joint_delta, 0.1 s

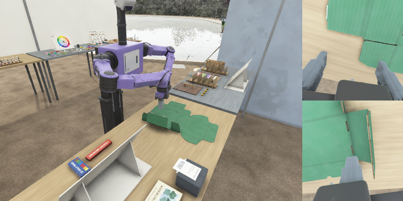R joints 88 46 83 113 -64 -100 97, 450 -142 946, 0 0 -100, 1 -100 0, 0. L joints 78 63 71 132 -91 -86 99, 333 196 842, 0 0 -100, 1 -100 0, 90. Torso joints 792. Base. Camera 833 -1007 1514, -41 77 -48, 88 48 3

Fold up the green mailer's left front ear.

R497482497494495505510500 L496497498496493504505500 B500500500
